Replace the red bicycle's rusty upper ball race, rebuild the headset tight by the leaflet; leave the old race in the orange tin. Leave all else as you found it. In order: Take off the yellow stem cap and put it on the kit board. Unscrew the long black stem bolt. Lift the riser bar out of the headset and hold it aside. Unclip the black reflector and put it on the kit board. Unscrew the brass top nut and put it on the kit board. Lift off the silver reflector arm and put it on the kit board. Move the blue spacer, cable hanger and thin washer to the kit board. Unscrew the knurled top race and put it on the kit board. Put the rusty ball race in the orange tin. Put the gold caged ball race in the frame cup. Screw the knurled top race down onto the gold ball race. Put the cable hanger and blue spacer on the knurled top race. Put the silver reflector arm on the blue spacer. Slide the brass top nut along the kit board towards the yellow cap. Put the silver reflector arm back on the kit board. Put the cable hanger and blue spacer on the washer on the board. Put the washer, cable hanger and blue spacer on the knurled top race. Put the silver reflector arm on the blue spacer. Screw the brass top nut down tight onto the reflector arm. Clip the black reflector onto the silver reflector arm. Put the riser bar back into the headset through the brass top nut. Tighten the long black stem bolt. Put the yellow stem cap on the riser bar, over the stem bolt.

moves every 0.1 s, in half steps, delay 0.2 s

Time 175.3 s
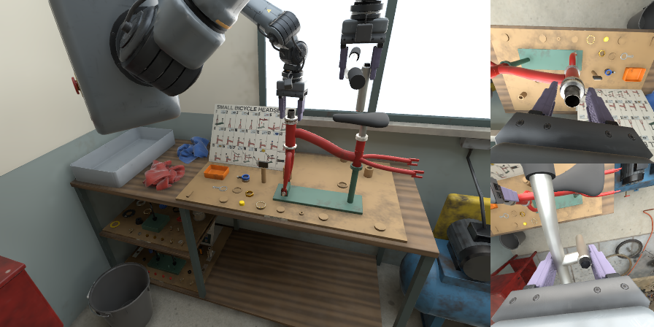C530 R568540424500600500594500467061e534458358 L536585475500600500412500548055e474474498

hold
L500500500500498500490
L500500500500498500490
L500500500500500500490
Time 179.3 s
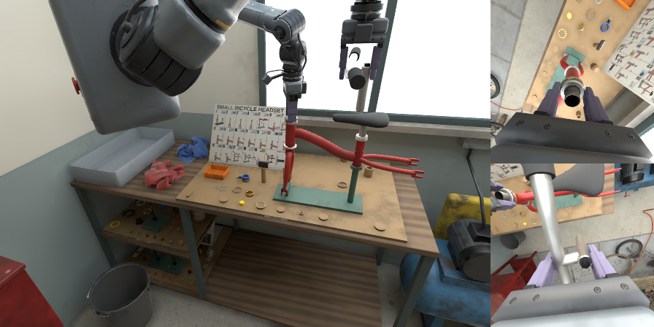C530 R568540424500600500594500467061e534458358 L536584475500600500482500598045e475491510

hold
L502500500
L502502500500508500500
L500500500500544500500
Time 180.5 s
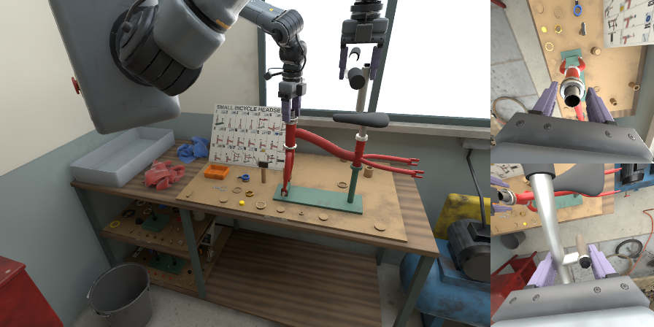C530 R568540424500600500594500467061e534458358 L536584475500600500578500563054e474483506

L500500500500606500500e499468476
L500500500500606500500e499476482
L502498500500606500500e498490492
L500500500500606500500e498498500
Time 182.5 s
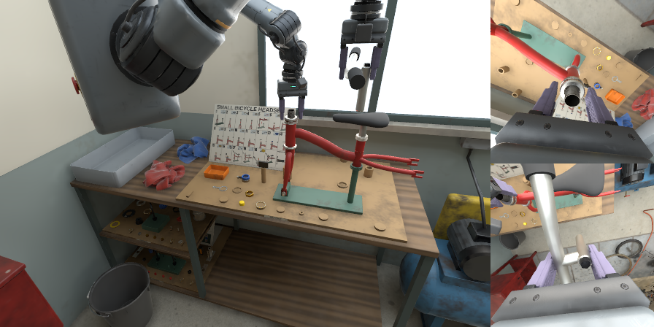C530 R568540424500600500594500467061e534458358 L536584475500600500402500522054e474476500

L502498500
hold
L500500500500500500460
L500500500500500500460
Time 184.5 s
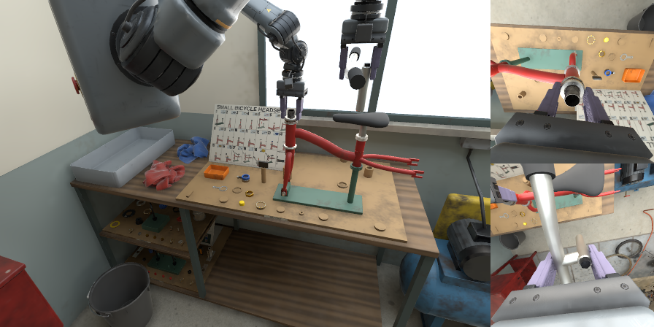C530 R568540424500600500594500467061e534458358 L536584475500600500408500540045e474475499

L500500500500398500500
L502500500500396500500
L502500500500396500500
L502500500500396500500
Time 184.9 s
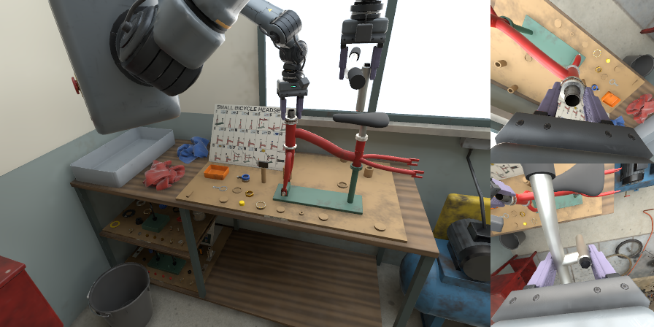C530 R568540424500600500594500467061e534458358 L536584475500600500404500474045e474481504

L502500500500398498500
L502500500500398498500
L502500500500396500500e499520512
L502500500500396500500
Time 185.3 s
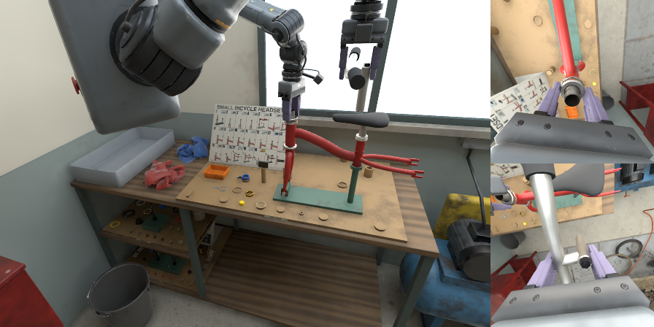C530 R568540424500600500594500467061e534458358 L536584475500600500450500413045e475487508

L502500500500396500500
L502500500500396500500e500512506
L502500500500398500500e500500500
L502500500500398500500e500496498
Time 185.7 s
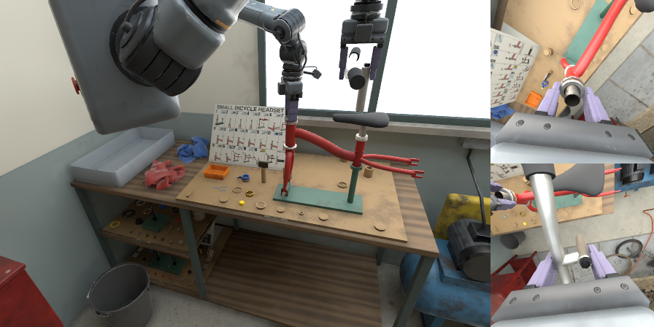C530 R568540424500600500594500467061e533458358 L536584475500600500527500404045e475491510

L502500500500396500500e500500500
L502500502502396500500e500502500
L502500502502396500500e500498498
L502498502500396500500e500500500
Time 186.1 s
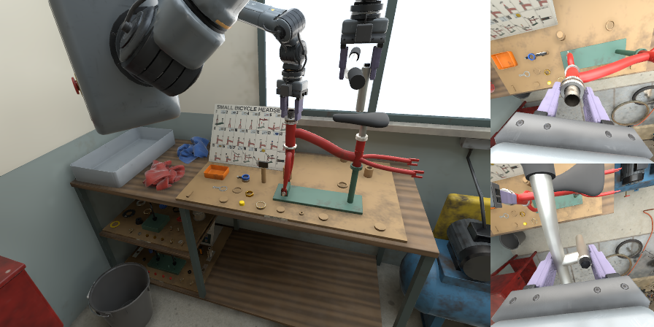C530 R568540424500600500594500467061e533458358 L536584475500600500587500451045e475491510

L502498502500396500500e500500500
L502498502500396500500e502500498
L502498502500396500500e502496496
L500498502500396500500e502500498
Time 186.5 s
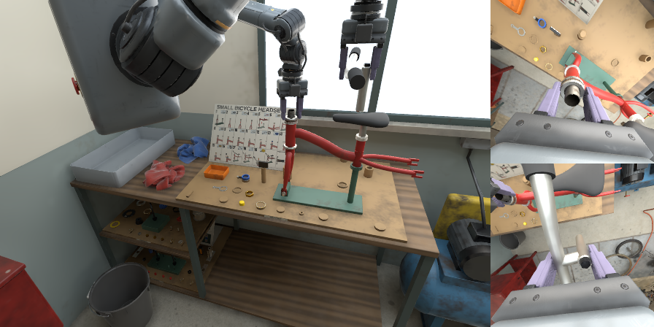C530 R568540424500600500594500467061e533458358 L536584475500600500596500527045e475491510

L500498502500398500500e502500498
L500498502500396502500e502502498
L500498500500396502500e502500496
L500498500500396500500e500504502
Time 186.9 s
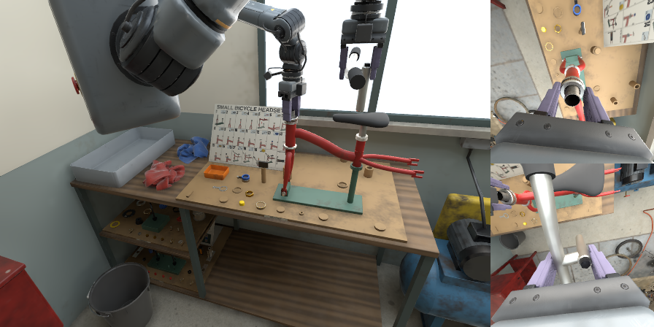C530 R568540424500600500594499467061e534458358 L536584475500600500549500587045e475491510

L500498500500396500500
L500498500500404500510
L500498500500442500509
L500498500500480500500
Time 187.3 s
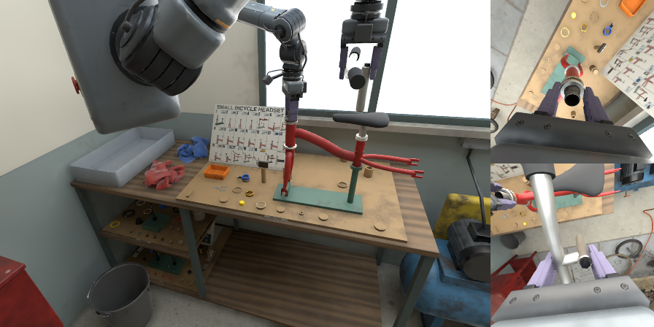C530 R568540424500600500594500467061e534458358 L536584475500600500473500596045e475494511

hold
hold
hold
L500502500500508500500
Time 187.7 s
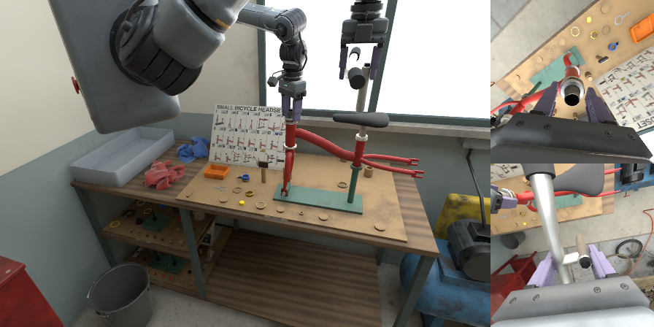C530 R568540424500600500594500467061e534458358 L536584475500600500456500590054e475495511

L502500500500544500500e500482492
L502500500500584500500
L500500500500604500500
L500500500500606500500
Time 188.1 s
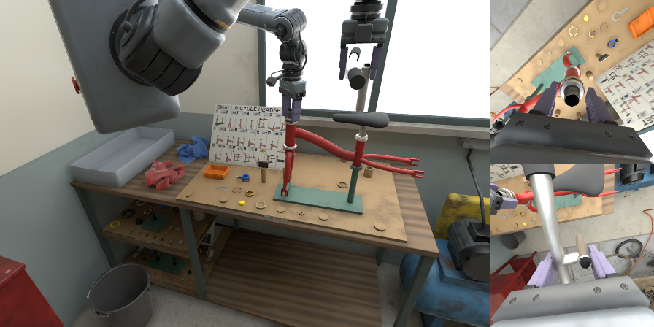C530 R568541424500600500594500467061e534458358 L536584475500600500478500598054e475492510

L500500500500606500500e499470486
L502500500500606500500
L500498500500606500500
L500498500500606500500e499470484
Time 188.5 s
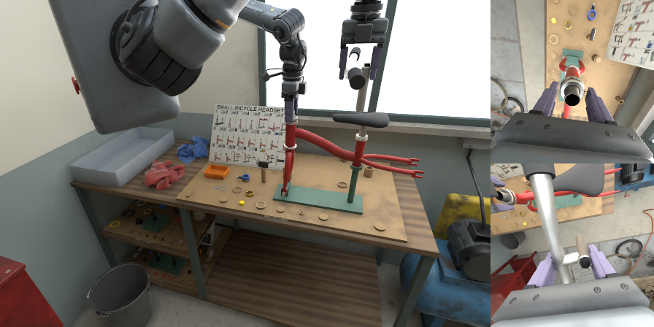C530 R568540424500600500594500467061e533458358 L536584475500600500556500583054e475486508

L500500502500606500500
L502500500500606500500
L500500500500606500500e499472476
L500500500500606500500e499478482
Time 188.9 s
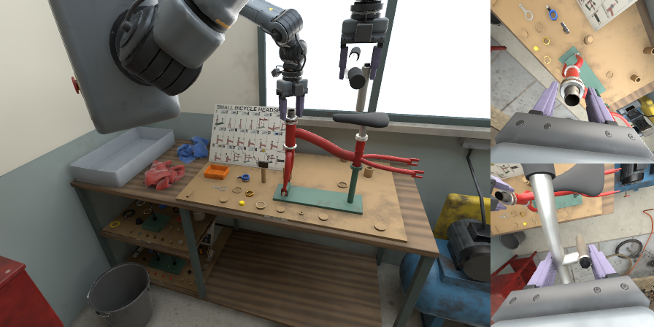C530 R568540424500600500594499467061e534458358 L536584475500600500599500517054e474480504

L502500500500604500500e498490492
L502500500500606500500e500500500
L502498500500606500500e498498502
L500500500500606500500e498496500
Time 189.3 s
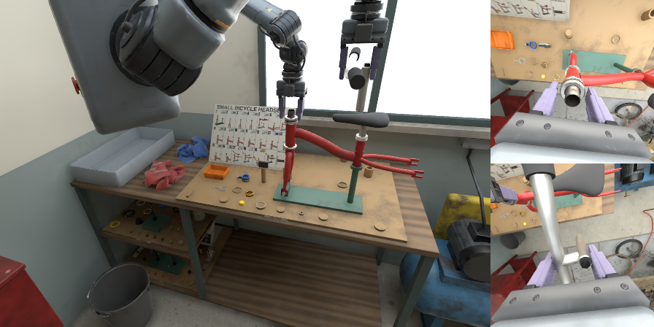C530 R568540424500600500594500467061e534458358 L536584475500600500581500441054e474478501

L500500500500606500500e498498500
L500500500500606500500e500502502
L502500500500606500500
L502500500498606500500e500496498
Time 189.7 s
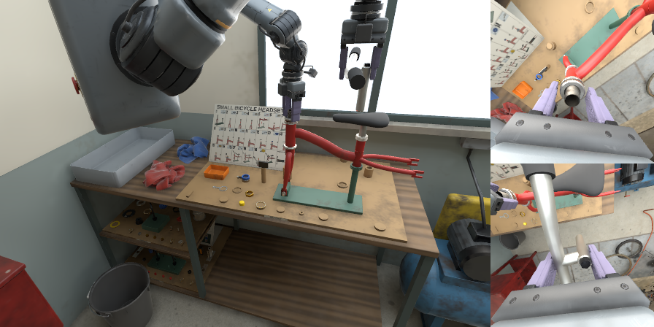C530 R568541424500600500594500467061e533458358 L536584475500600500513500401054e474477501

L500500500498606500500e500504506
L500500500500606500500e500506506
L500500500500606500500e500502500
L502500500500606500500e500500500
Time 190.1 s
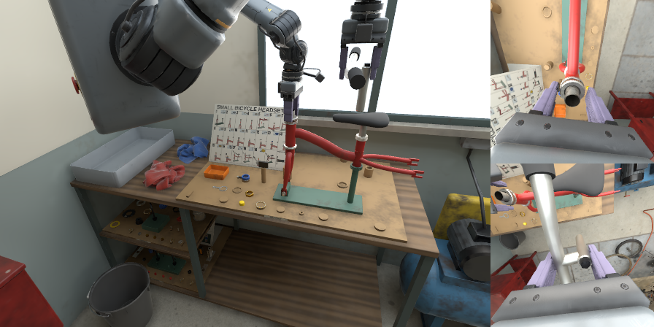C530 R568540424500600500594500467061e534458358 L536584475500600500437500422054e474477501

L502500502500606500500e500498498
L500500500500606500500e500498498
L500500500500606500500e498498500
L500500500500600500500
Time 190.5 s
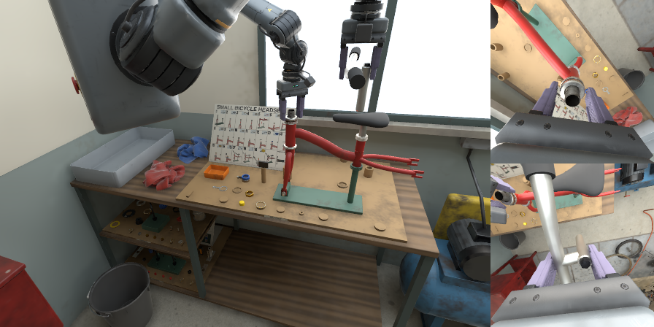C530 R568540424500600500594499467061e534458358 L536584476500600500400500491054e474477501

L500500500500562500500
hold
L502498500500502500500
L502498500500500500460
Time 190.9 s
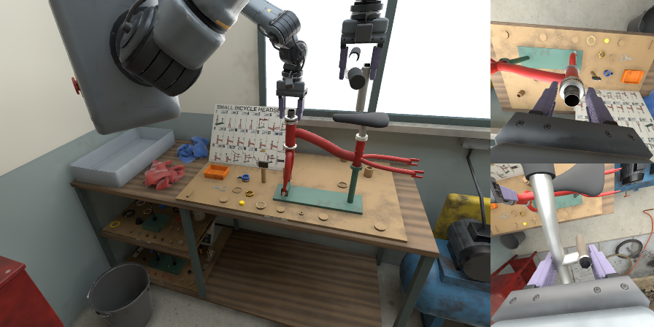C530 R568540424500600500594500467061e533458358 L536584475500600500412500547054e474475499

L502500500500500500460
L500500500500500500460
hold
hold
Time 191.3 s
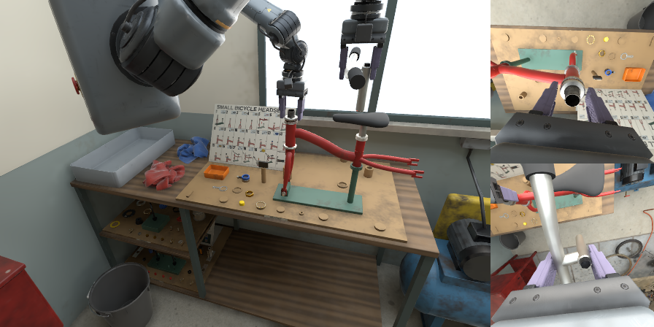C530 R568540424500600500594500467061e534458358 L536584475500600500412500548054e474475499

L502500500500500500460
L502500500500500500490
L500500500500500500490
L500500500500500500490
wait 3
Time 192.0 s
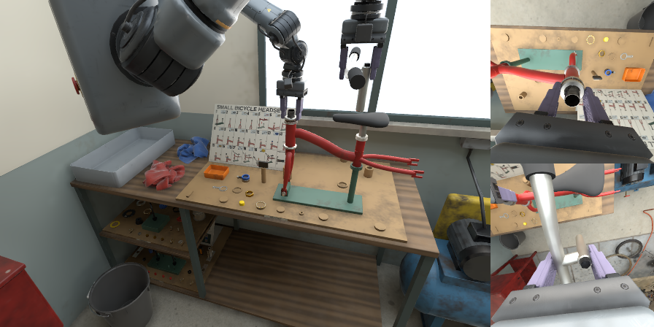C530 R568540424500600500594500467061e533458358 L536584475500600500412500547044e474475499

hold
L502500500500484500500
L502500500500464500500
L502500500500436500500
L502500500500410500500
L502500500500398500500
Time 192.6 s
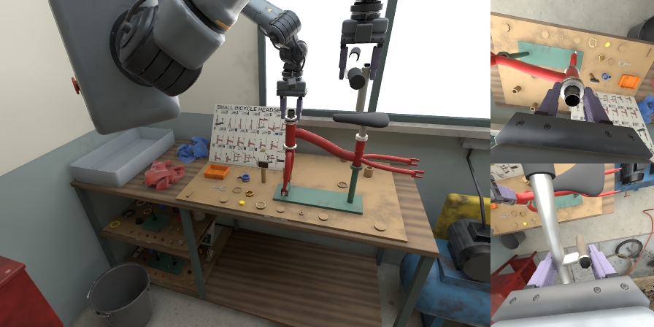C530 R568540424500600500594500467061e533458358 L536584475500600500402500522044e474477501

L502500500500396500500
L502500500500396500500
L502500500500396500500
L502500500500396500500
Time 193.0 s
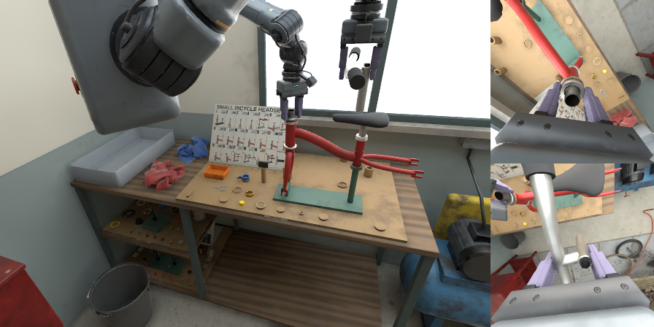C530 R568540424500600500594500467061e533458358 L536584475500600500415500447044e475484506

L502500500500396498500
L502500500500396498500
L502500500500398500500e500518510
L502500500500398500500e500502502
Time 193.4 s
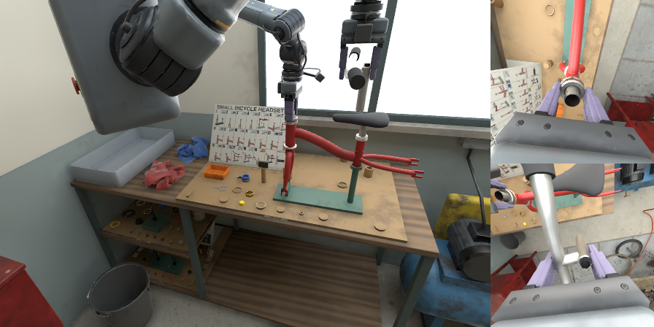C530 R568540424500600500594500467061e533458358 L536584475500600500479500402044e475490510

L502500500500396500500e500500500
L502500500500396500500e500500500
L502500500500396500500e500498498
L502500500500396500500e500500500
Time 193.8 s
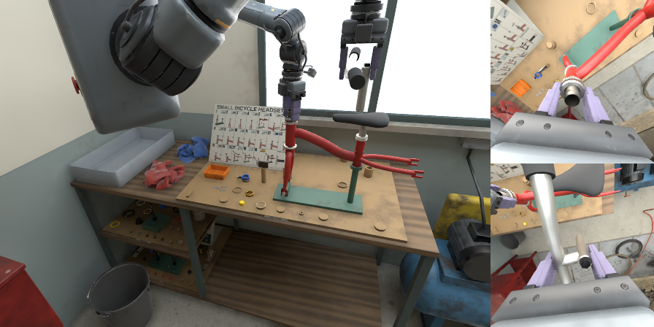C530 R568540424500600500594500467061e534458358 L536584475500600500554500416044e475491510

L502500500500396500500e500500500
L502500500500398500500e500500500
L502500502500396500500e500498498
L502500502500396500500
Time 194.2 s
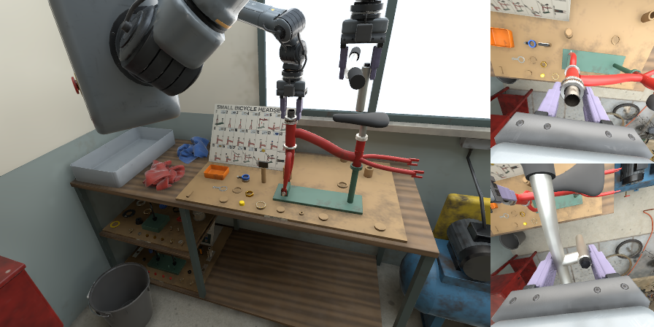C530 R568540424500600500594500467061e534458358 L536584475500600500598500479044e475491510

L500498500500398500500e500500500
L500498500500398500500e500494498
L500496500500396500500e502494496
L500496500500396500500e502500498
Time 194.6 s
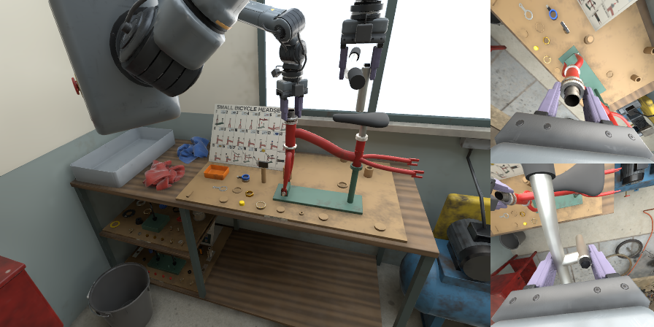C530 R568540424500600500594500467061e533458358 L536584475500600500584500554044e475491510

L502496500500404500500e500498498
L500498500500440500500
L500498500500478500500
hold
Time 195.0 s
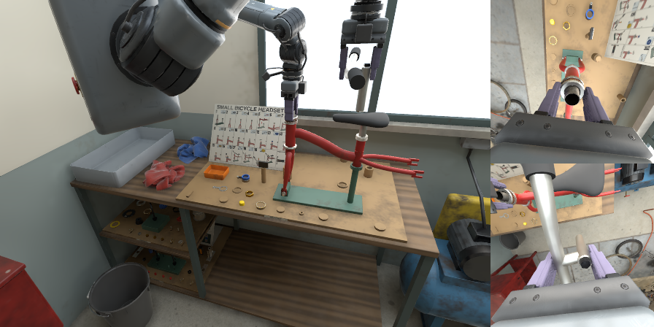C530 R568540424500600500594500467061e533458358 L536583475500600500534500594044e475490510

hold
hold
L502480500
L502460500e492462492
L500450500e491448488
